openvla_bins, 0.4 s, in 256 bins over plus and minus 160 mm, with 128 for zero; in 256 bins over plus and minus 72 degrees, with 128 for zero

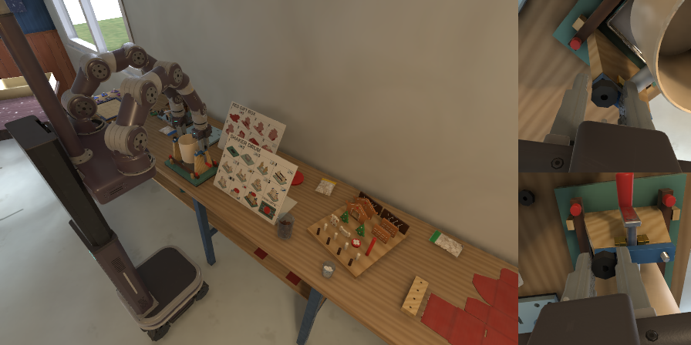R -290 -137 1405, 0 76 66, -59 53 -61, 24. L -433 -218 1499, -2 76 65, -14 65 -75, 33. Base. Camera 993, 0 -76 -65

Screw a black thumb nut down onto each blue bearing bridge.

128 128 128 128 128 128 91 128 128 128 128 128 128 88 128 128 128
